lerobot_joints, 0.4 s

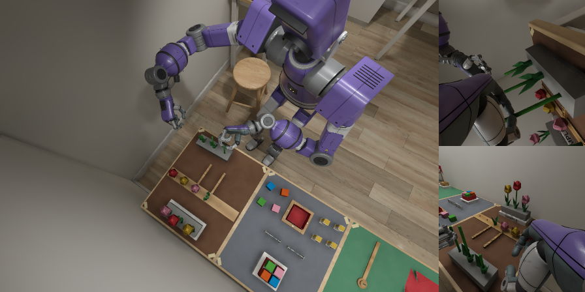R joints 58 59 -25 99 99 -72 -5, 477 -230 167, -28 41 -87, 83 56 0, 9, tips 18 30 107, 18 64 108, 7 43 74, -10 40 66. L joints 34 21 -65 127 -51 -56 -20, 424 -28 131, 94 28 -19, -30 95 -5, 0, tips 18 -36 106, 19 -54 108, 7 -44 66, -10 -42 58. Torso joints 423. Base. Camera 601 190 998, -19 -26 -95, -74 67 -4
{"right_j1.pos": 58.2, "right_j2.pos": 59.2, "right_j3.pos": -25.0, "right_j4.pos": 98.6, "right_j5.pos": 99.3, "right_j6.pos": -71.6, "right_j7.pos": -5.2, "right_grip.pos": 9, "right_thumb_x.pos": 17.8, "right_thumb_y.pos": 29.8, "right_thumb_z.pos": 106.6, "right_index_x.pos": 17.9, "right_index_y.pos": 64.1, "right_index_z.pos": 108.3, "right_middle_x.pos": 6.7, "right_middle_y.pos": 43.2, "right_middle_z.pos": 73.7, "right_ring_x.pos": -9.8, "right_ring_y.pos": 40.1, "right_ring_z.pos": 65.8, "left_j1.pos": 33.6, "left_j2.pos": 21.4, "left_j3.pos": -65.0, "left_j4.pos": 126.5, "left_j5.pos": -51.2, "left_j6.pos": -56.5, "left_j7.pos": -19.8, "left_grip.pos": 0, "left_thumb_x.pos": 17.8, "left_thumb_y.pos": -36.4, "left_thumb_z.pos": 106.4, "left_index_x.pos": 18.8, "left_index_y.pos": -53.5, "left_index_z.pos": 108.4, "left_middle_x.pos": 6.7, "left_middle_y.pos": -44.4, "left_middle_z.pos": 65.6, "left_ring_x.pos": -9.9, "left_ring_y.pos": -42.1, "left_ring_z.pos": 58.2, "t1.pos": 423.4, "forward.pos": 0.0, "left.pos": 0.0, "turn_left.pos": 0.0}

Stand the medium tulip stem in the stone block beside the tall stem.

{"right_j1.pos": 58.3, "right_j2.pos": 59.2, "right_j3.pos": -25.0, "right_j4.pos": 98.5, "right_j5.pos": 99.3, "right_j6.pos": -71.6, "right_j7.pos": -5.2, "right_grip.pos": 9, "right_thumb_x.pos": 17.9, "right_thumb_y.pos": 29.6, "right_thumb_z.pos": 106.7, "right_index_x.pos": 17.9, "right_index_y.pos": 63.9, "right_index_z.pos": 108.4, "right_middle_x.pos": 6.7, "right_middle_y.pos": 43.3, "right_middle_z.pos": 73.3, "right_ring_x.pos": -9.8, "right_ring_y.pos": 40.3, "right_ring_z.pos": 65.7, "left_j1.pos": 33.6, "left_j2.pos": 21.4, "left_j3.pos": -65.0, "left_j4.pos": 126.5, "left_j5.pos": -51.2, "left_j6.pos": -56.5, "left_j7.pos": -19.7, "left_grip.pos": 7, "left_thumb_x.pos": 17.7, "left_thumb_y.pos": -30.3, "left_thumb_z.pos": 106.8, "left_index_x.pos": 17.8, "left_index_y.pos": -61.7, "left_index_z.pos": 108.2, "left_middle_x.pos": 6.7, "left_middle_y.pos": -43.9, "left_middle_z.pos": 69.1, "left_ring_x.pos": -9.9, "left_ring_y.pos": -41.0, "left_ring_z.pos": 61.2, "t1.pos": 423.4, "forward.pos": 0.2, "left.pos": 0.0, "turn_left.pos": 0.0}
